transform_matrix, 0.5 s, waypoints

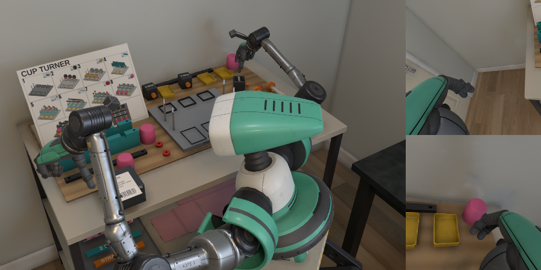R 420 -759 101, 24 10 -97, 39 -92 0, 71, tips 15 4 124, 24 90 125, 6 90 125, -10 40 66, -21 39 60. L 458 347 368, 0 0 -100, -100 0 0, 96, tips 15 12 123, 24 -105 124, 6 -106 125, -10 -40 66, -21 -39 59. Base. Camera -115 932 1064, 31 -73 -61, -92 -38 -1
right matrix: 0.888 0.392 0.238 0.420 0.379 -0.920 0.100 -0.759 0.258 0.001 -0.966 0.101; gripper: 0.071; thumb: 0.015 0.004 0.124; index: 0.024 0.090 0.125; middle: 0.006 0.090 0.125; ring: -0.010 0.040 0.066; little: -0.021 0.039 0.060
left matrix: 0.000 -1.000 0.002 0.458 -1.000 0.000 -0.001 0.347 0.001 -0.002 -1.000 0.368; gripper: 0.096; thumb: 0.015 0.012 0.123; index: 0.024 -0.105 0.124; middle: 0.006 -0.106 0.125; ring: -0.010 -0.040 0.066; little: -0.021 -0.039 0.059
base: 0.000 0.000 0.000

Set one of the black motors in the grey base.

right matrix: 0.895 0.373 0.244 0.397 0.360 -0.928 0.097 -0.704 0.262 0.001 -0.965 0.099; ring: -0.010 0.040 0.067
left matrix: 0.000 -1.000 0.002 0.459 -1.000 0.000 -0.001 0.347 0.001 -0.002 -1.000 0.368; little: -0.022 -0.039 0.059
